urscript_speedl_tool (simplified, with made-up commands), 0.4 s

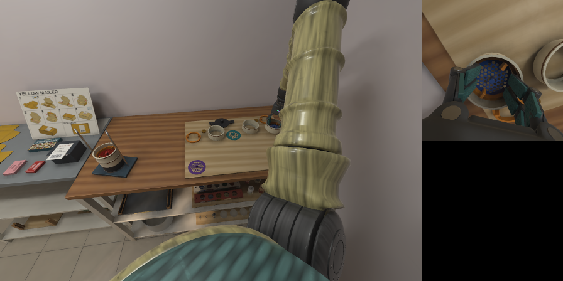R 405 612 789, 0 100 0, -83 0 56, 68. Base. Head -44 43. Camera 677, -1 69 72, 100 1 0

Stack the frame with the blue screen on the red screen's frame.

speedl(in_tool([-0.003, 0.002, 0.003, 0.00, 0.00, 0.00]), a=5)
rq_move(99)
set_base([0.000, 0.000, 0.000])
set_head([0.00, 0.00])
